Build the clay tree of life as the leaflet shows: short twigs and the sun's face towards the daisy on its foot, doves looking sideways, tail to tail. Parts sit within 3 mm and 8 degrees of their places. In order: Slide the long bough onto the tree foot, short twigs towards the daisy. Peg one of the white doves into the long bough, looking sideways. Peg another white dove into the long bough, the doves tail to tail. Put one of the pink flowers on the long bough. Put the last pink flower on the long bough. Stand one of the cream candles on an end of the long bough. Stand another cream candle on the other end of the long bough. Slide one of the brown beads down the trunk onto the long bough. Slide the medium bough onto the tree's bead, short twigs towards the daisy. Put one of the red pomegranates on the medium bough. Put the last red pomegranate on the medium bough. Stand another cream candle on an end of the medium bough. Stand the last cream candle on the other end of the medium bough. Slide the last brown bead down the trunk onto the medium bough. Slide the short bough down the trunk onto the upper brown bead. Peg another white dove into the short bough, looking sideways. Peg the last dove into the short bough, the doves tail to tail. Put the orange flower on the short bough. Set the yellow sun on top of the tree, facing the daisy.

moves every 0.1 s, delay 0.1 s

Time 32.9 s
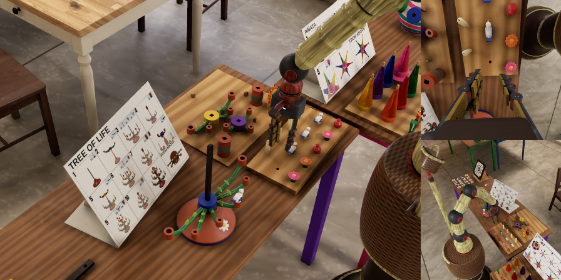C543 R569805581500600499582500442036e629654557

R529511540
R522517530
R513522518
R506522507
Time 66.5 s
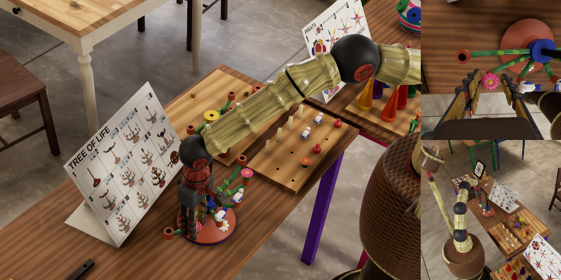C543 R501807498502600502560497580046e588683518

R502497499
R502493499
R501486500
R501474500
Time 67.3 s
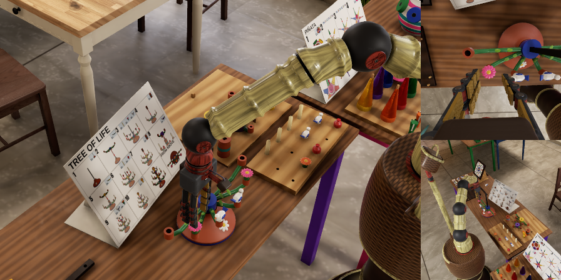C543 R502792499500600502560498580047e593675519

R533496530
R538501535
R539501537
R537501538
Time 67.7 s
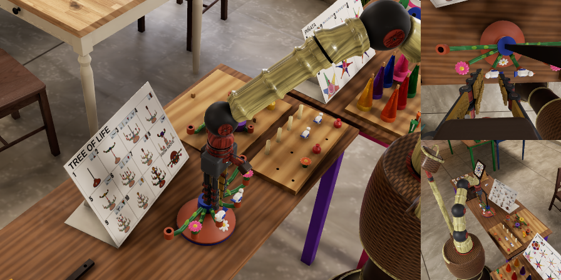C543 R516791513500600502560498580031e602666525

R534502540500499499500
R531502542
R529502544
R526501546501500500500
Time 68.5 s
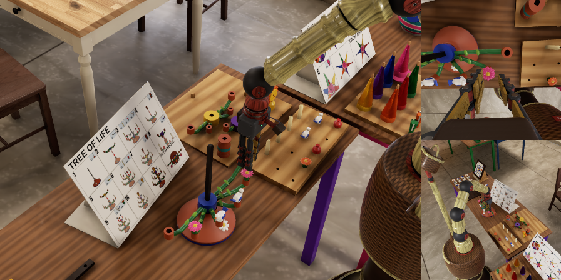C543 R541794551500600501559499581031e618655543

R523502547
R523501548
R523501548
R523502548
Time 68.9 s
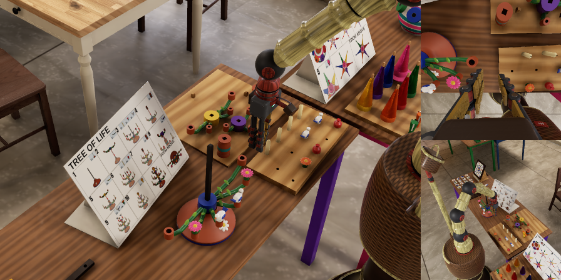C543 R550796572500600500558500581031e623654552

R523502547501499500500
R521506543
R518511538
R513521527
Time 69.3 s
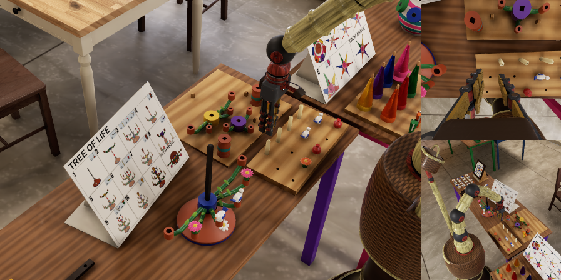C543 R559799592500600500558500582031e626654560

R507532513
R503532504
R501522501
R501510500
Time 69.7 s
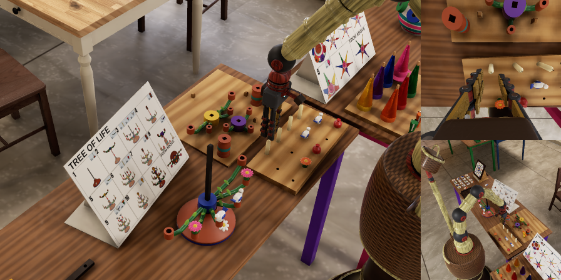C543 R561811598501600500558500582031e621660567

hold
hold
hold
hold
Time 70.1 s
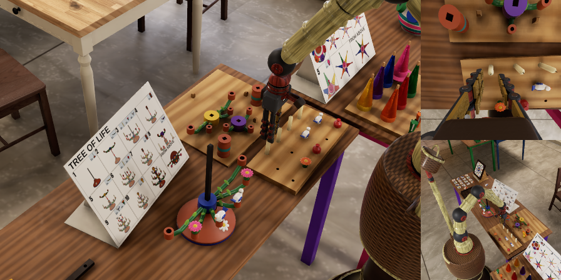C543 R562813598500600501558499582031e619661567

hold
hold
R501499499
hold
hold
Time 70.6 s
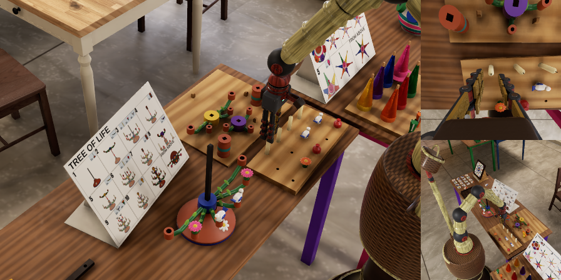C543 R561813597500600501558499582031e619662567

R500503501
R500510503
R500518503
R501522502
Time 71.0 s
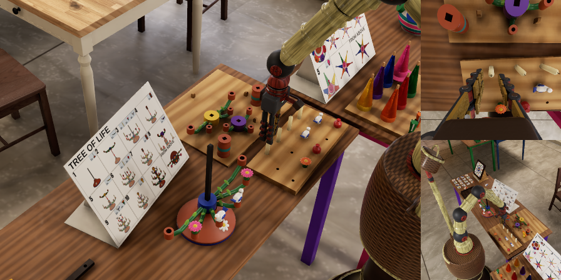C543 R561816598500600501558499582031e618663568

R501521501
R502518500
R502514500
R502509500
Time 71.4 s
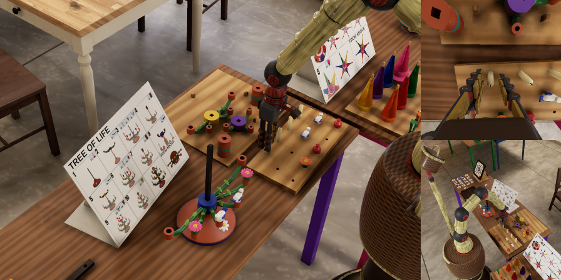C543 R561825599501600500558499582031e613669571

R501503500
hold
hold
R502498500500500500476
hold
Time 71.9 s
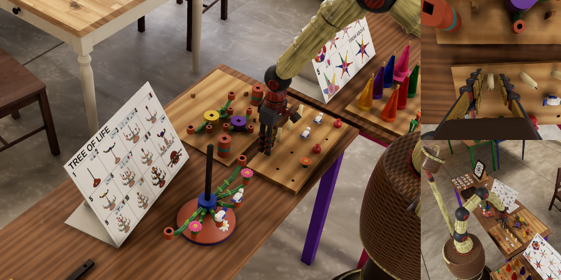C543 R561828598500600500558499582031e611671572

R501499500
hold
hold
hold
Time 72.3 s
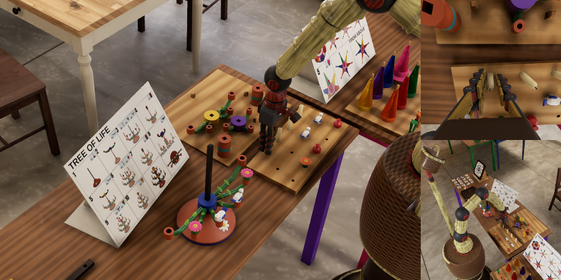C543 R561828598500600500558499582018e611671572

hold
hold
hold
hold
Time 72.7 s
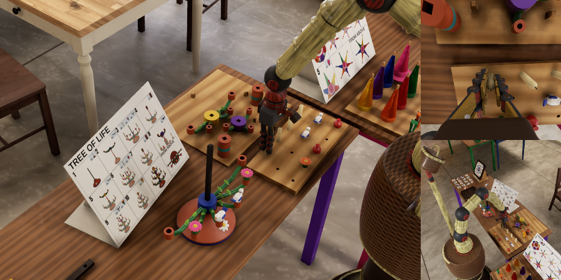C543 R561828598500600500558499582012e611671572

hold
hold
R501492500
R501484500
R501476500
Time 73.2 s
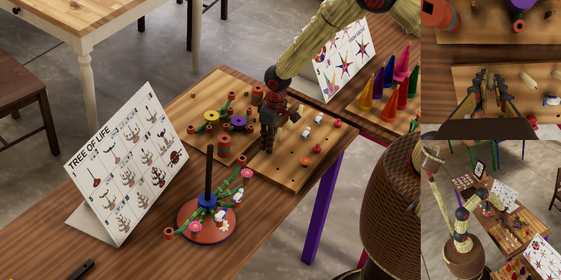C543 R561828599500600500558499582012e612670571

R501471498
R495467491
R488465483
R481466475500501500500
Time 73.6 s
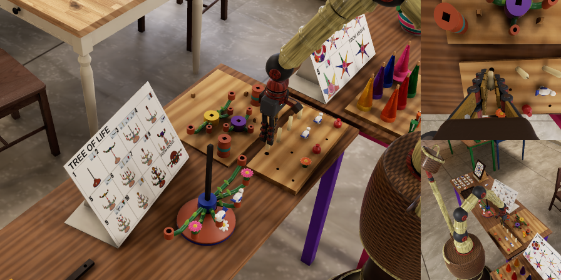C543 R560816597500600501558500582012e617663568

R477469469
R475469466
R475468466499501500500
R475468467
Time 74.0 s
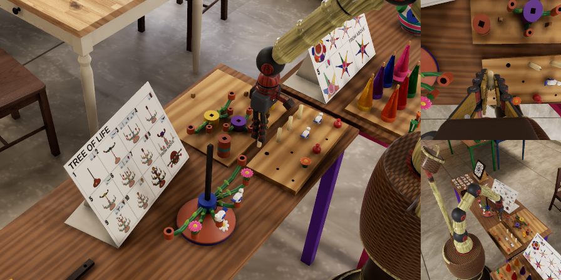C543 R550802584500600502559499581012e619658558

R476469468
R479472471500501500500
R482477475
R488491483
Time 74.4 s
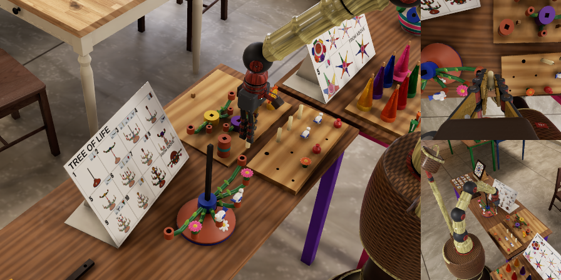C543 R539789570500600502560498580012e619654551

R493505491
R498513497
R500512499
R502507499
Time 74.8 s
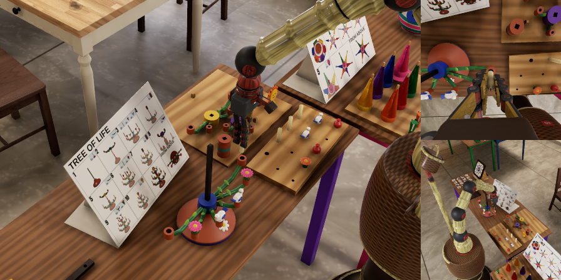C543 R535790565501600502560498580012e616656549

hold
hold
hold
hold
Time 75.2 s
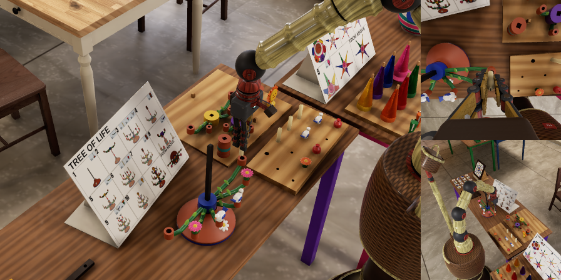C543 R535792565500600502560499580012e616657549

R502500501
R503501500500500501500
R503502500
R503502500
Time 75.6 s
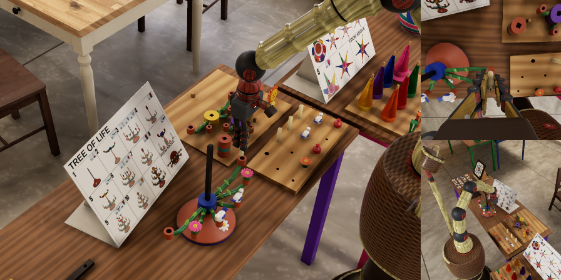C543 R535793565500600502560499580012e616657549

R504503500
R503503499
R503503499
R502503500
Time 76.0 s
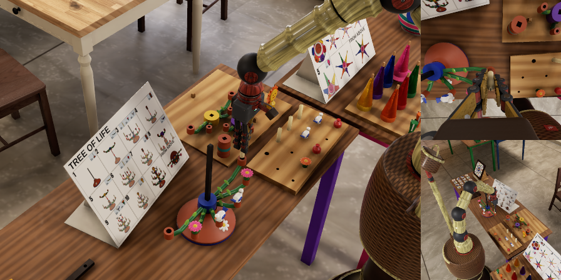C543 R536795565499600502560499580012e615657549

R502503500
R501503500
R502504500
R502503500
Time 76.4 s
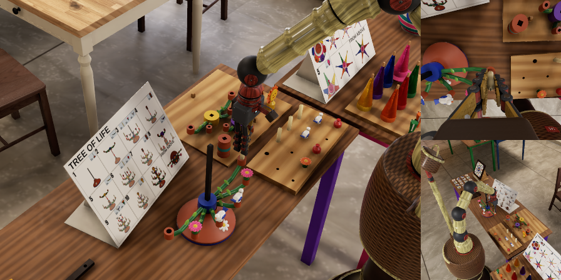C543 R536797565500600502560499580012e614658550

R502503500
R502503500
R502502500
R502501500
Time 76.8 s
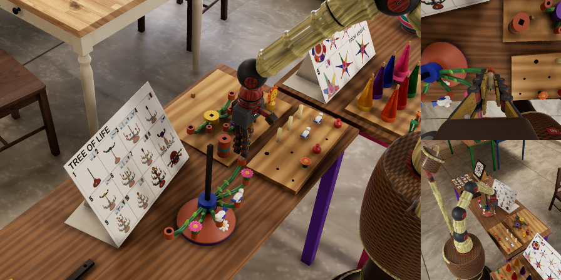C543 R536799565499600502560499580012e613659550

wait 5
R502498500
hold
hold
R502498500500500500513
hold
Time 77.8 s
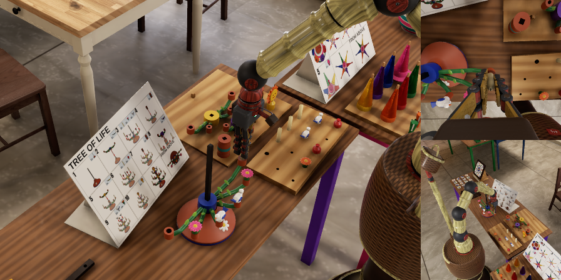C543 R536800565499600501560499580012e613659550

hold
hold
hold
hold
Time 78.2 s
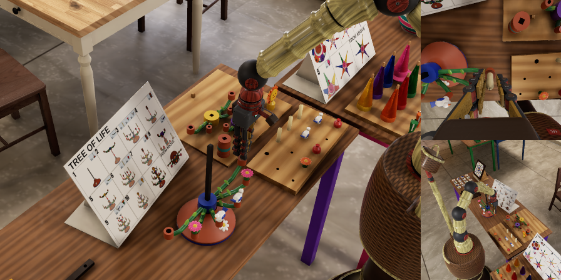C543 R537800565499600501560499580025e613659550

R501494500
R502487500
R502475500
R502462499
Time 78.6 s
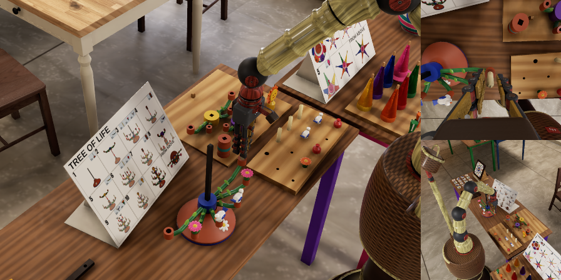C543 R537797565499600502560499580025e614658550

R504459502
R506467506
R512483515499500500506
R520501526
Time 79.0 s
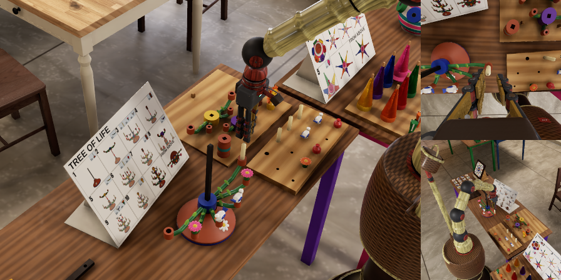C543 R538782567499600502560500580025e622652549

R526513535500499499500
R530518539
R531519540
R531518540500499500500
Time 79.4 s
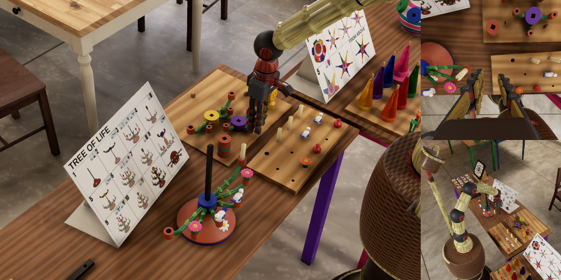C543 R549788582500600500559500581031e626652555

R532519541
R531519541
R531519541
R531519540501499499500
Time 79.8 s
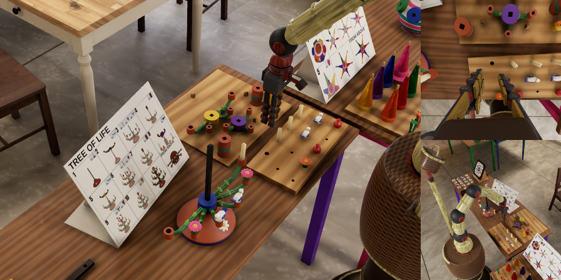C543 R562797600499600499558501581031e628654563

R526521534
R519526524
R511526513
R505521504
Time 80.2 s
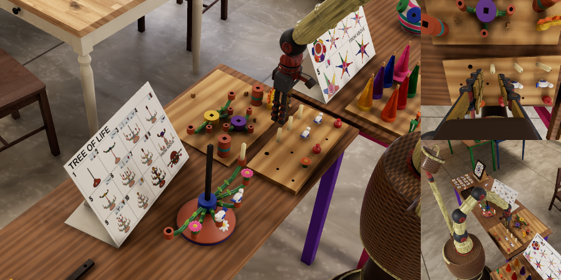C543 R572808613500600499558501582031e627658573

R501512500
R501505499
hold
hold
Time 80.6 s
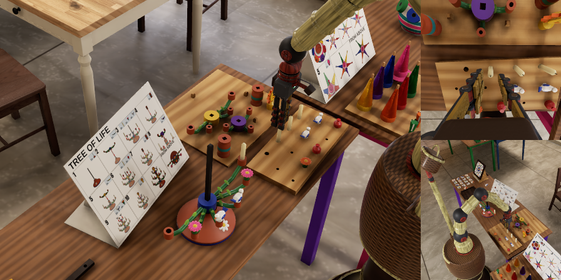C543 R572813614501600500558500582031e624662575

hold
R501503500
R501510500
R502518500
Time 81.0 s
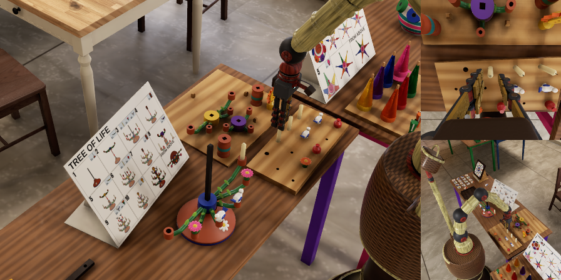C543 R572815614500600500558500582031e624662576

R502522500500500501500
R502521499
R502518500
R502513500
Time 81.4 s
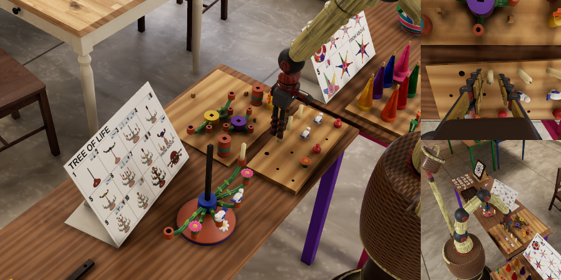C543 R572824614500600500558500582031e620667579

R501508500
R501504500
hold
R502498500
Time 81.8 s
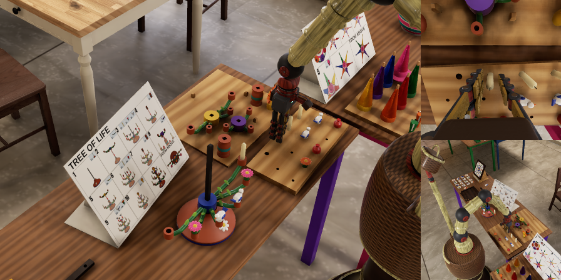C543 R572828614500600500558500582031e617670580

R502498500500500500476
hold
hold
hold
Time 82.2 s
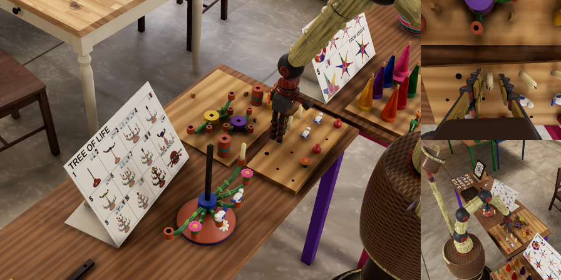C543 R572828614500600500558500582029e617670580

R501498499
hold
hold
hold
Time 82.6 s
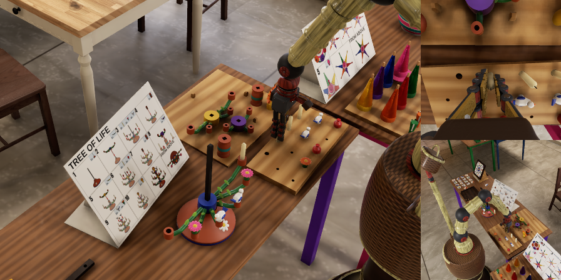C543 R572828613500600500558500582012e617670580

hold
hold
hold
hold
R501491500
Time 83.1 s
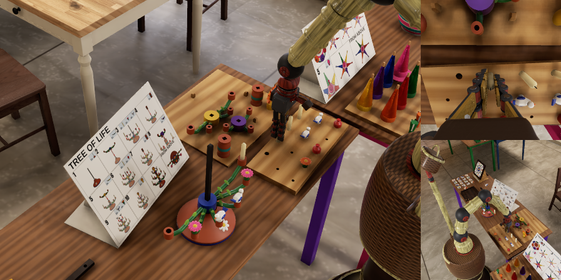C543 R572828613500600500558500582011e617670580

R501483500
R501474500
R501469499
R493467495
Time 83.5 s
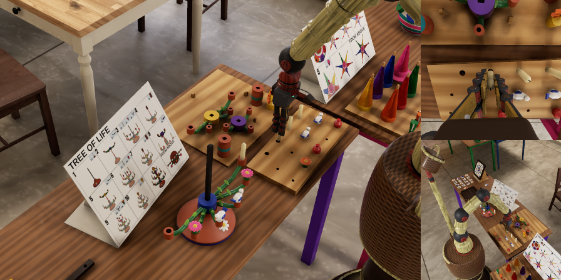C543 R572820614500600500558500582011e620666578

R485471488
R472478479
R461485472
R457489468
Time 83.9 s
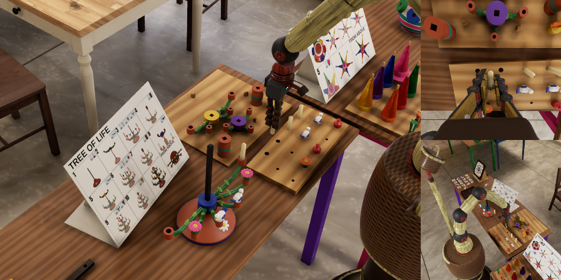C543 R563809607500600501558499582011e622661572

R457489469
R459488469
R459488469499501501500
R458488468
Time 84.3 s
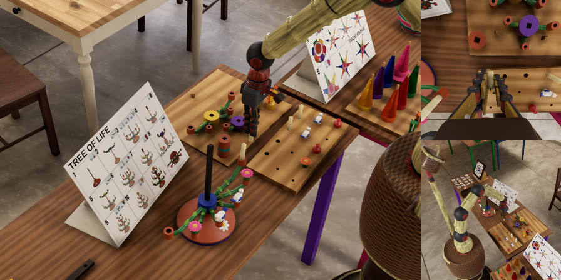C543 R543805593501600501558499582011e614662565

R458489468
R458489469
R458488469
R458488469
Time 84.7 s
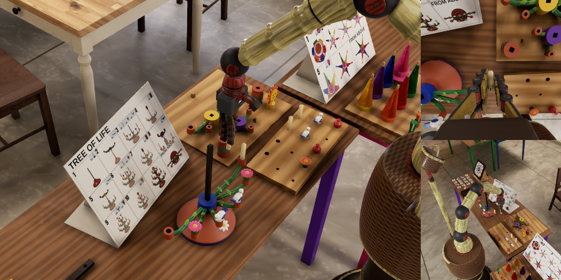C543 R524801579501600501559499581011e605666558

R458488469
R459489468
R459488467
R462488464
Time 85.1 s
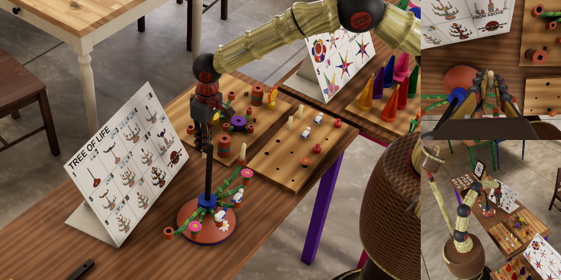C543 R505797565501600501559499581011e596672551

R465488461
R471488457500501501500
R476487454
R481487451
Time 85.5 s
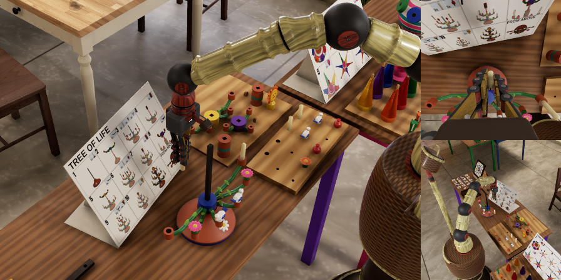C543 R490792547501600501559499580011e587679543

R486488450
R492489448
R497490447
R500489447
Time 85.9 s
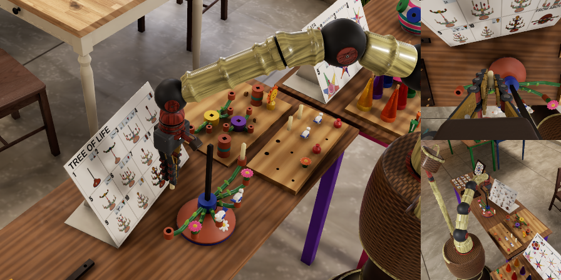C543 R484788524500600501560499580011e584682532

R501489447
R501491450
R501494455
R502505469
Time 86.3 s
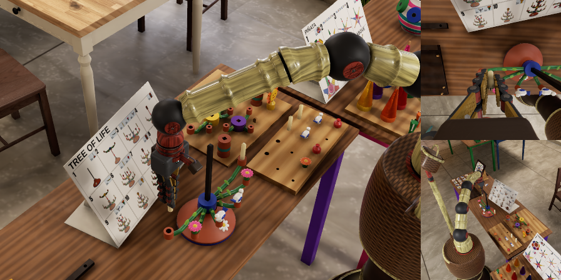C543 R484784502500600502559499580011e584684521

R502517483
R502521494
R501516499
R502507500
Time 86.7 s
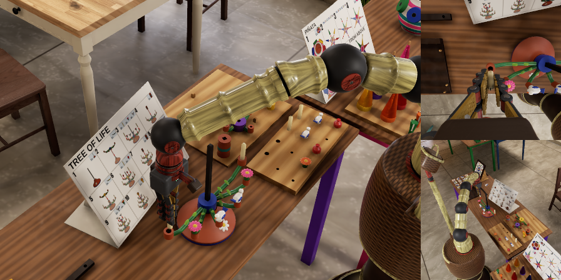C543 R484792495500600501560499580011e582688517

hold
hold
hold
R501498501500501500500
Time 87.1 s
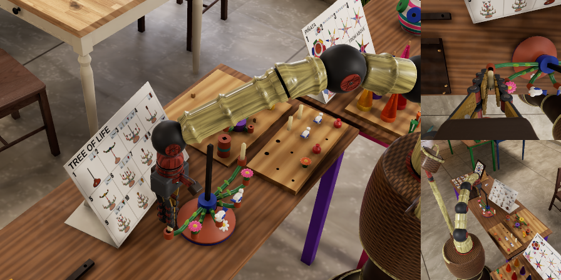C543 R484793495500600501559499580011e582689517

R501499501
R500501501
R500502502501500501500
R500502502501501501500
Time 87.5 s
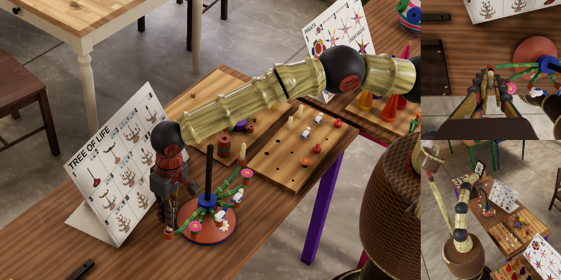C543 R483794495500600501560499580011e582690517

R501502501
R502503501
R502504501
R502503500
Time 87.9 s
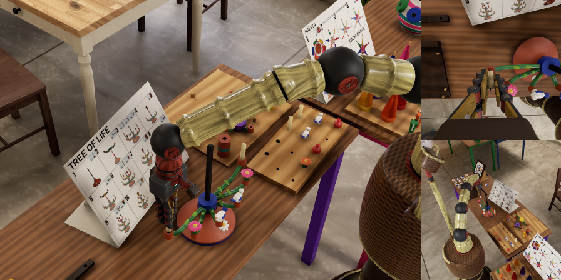C543 R483796496499600502561499579011e581690517

R502503500
R503504500
R503505501
R503505501
